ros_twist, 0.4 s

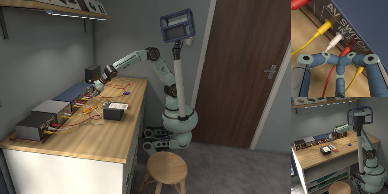R 624 269 43, 61 8 -79, 27 -96 11, 0, tips 0 -9 133, 5 3 131, -7 6 134. Base. Camera 155 1435 569, 4 -92 -39, -99 -7 7

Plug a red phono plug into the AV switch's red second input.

twist: {linear: {x: 0.028, y: 0.000, z: 0.000}, angular: {x: -0.01, y: 0.01, z: 0.01}}
gripper: {position: 0.004}
thumb: {thumb_x: 0.000, thumb_y: 0.000, thumb_z: 0.000}
index: {index_x: 0.000, index_y: 0.000, index_z: 0.000}
middle: {middle_x: 0.000, middle_y: 0.000, middle_z: 0.000}
cmd_vel: {linear: {x: -0.001, y: 0.000}, angular: {z: 0.002}}
